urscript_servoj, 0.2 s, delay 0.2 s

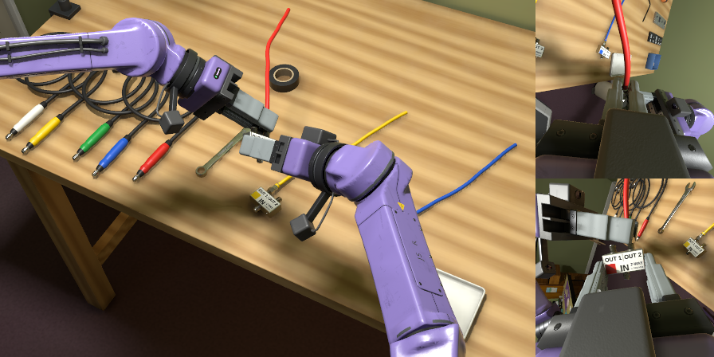R joints 107 31 76 82 148 51 152, 574 47 1052, 3 91 -42, 61 -35 -71, 54. L joints 133 39 49 91 -13 -42 45, 614 81 1057, 36 -70 -62, 10 -63 77, 11. Torso joints 661. Camera 92 -438 1865, 43 44 -79, 63 -77 -8
servoj([1.8734, 0.5462, 1.3238, 1.4266, 2.5866, 0.8967, 2.6507]) # right
rq_move(109) # right
servoj([2.3185, 0.6735, 0.8605, 1.5878, -0.2223, -0.7342, 0.7777]) # left
rq_move(226) # left
set_torso([0.661])

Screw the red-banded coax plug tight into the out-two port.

servoj([1.8725, 0.5536, 1.3260, 1.4362, 2.5888, 0.8786, 2.6535]) # right
rq_move(135) # right
servoj([1.7255, 0.9164, 1.4000, 1.5800, 0.0614, -0.6988, -0.0141]) # left
rq_move(235) # left
